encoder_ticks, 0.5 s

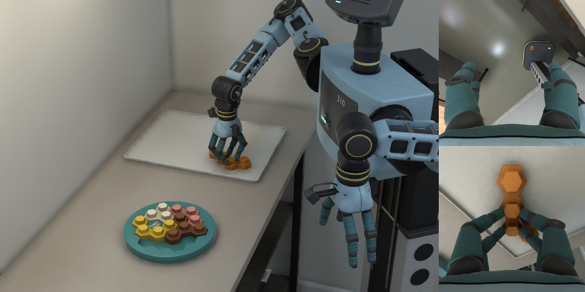R joints 66 106 -99 133 -108 63 13, 266 -394 35, 0 0 -100, -95 -32 0, 21, tips 19 -18 130, 19 19 130, -19 20 131, -19 -19 131. L joints 48 123 -28 128 -58 95 -72, 279 401 319, 0 0 -100, 0 -100 0, 112, tips 19 66 131, 19 -66 131, -19 -66 131, -19 66 131. Torso joints 778. Base. Camera 819 1384 1174, -24 -82 -51, -96 29 -1
2800,3257,924,3564,816,2760,2191,21,19,-18,130,19,19,130,-19,20,131,-19,-19,131,2594,3445,1731,3501,1389,3131,1233,112,19,66,131,19,-66,131,-19,-66,131,-19,66,131,778,0,0,2048

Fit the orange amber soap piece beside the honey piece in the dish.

2828,3277,988,3602,874,2835,2177,6,19,-14,129,19,11,128,-19,11,129,-19,-10,129,2594,3445,1730,3501,1389,3131,1233,112,19,66,131,19,-66,131,-19,-66,131,-19,66,131,778,0,0,2048
